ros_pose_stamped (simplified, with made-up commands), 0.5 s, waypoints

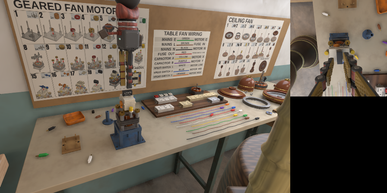R 391 431 266, 0 0 -100, 91 42 0, 24. Camera -174 368 459, 91 -1 -41, 1 -100 4
pose: {position: {x: 0.3911, y: 0.4308, z: 0.2657}, orientation: {x: -0.537, y: -0.843, z: -0.001, w: 0.003}}
gripper: {position: 0.0240}

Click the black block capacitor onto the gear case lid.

pose: {position: {x: 0.3474, y: 0.4106, z: 0.3370}, orientation: {x: -0.537, y: -0.843, z: 0.001, w: 0.003}}
gripper: {position: 0.0593}
